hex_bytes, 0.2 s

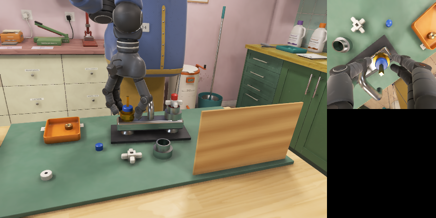R -90 308 663, 0 100 0, -88 0 48, 52, tips 0 -38 177, 15 36 178, -15 36 178. Base. Camera 410, 3 41 91, 100 -6 0

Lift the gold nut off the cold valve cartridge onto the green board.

8058038048007FDC55A8E800800800800800800800800800800800800
